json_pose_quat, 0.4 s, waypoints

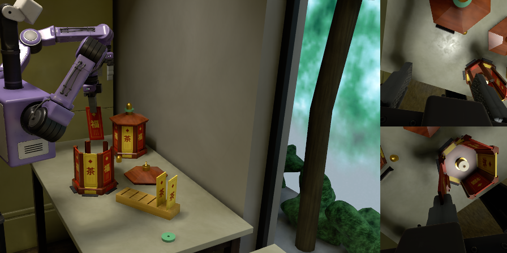R 404 54 341, 7 -5 -100, -64 -77 0, 2. L 580 260 437, 0 0 -100, 0 -100 0, 94. Base. Camera -452 -1529 885, 64 70 -32, 75 -66 5
{"right": {"position": [0.404, 0.054, 0.341], "rotation": [0.014, 0.939, -0.341, 0.043], "gripper": 0.002}, "left": {"position": [0.580, 0.260, 0.437], "rotation": [0.001, 1.000, 0.000, -0.001], "gripper": 0.094}, "base": [0.000, 0.000, 0.000]}

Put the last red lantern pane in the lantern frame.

{"right": {"position": [0.412, 0.047, 0.244], "rotation": [0.000, 0.940, -0.341, 0.001], "gripper": 0.001}}
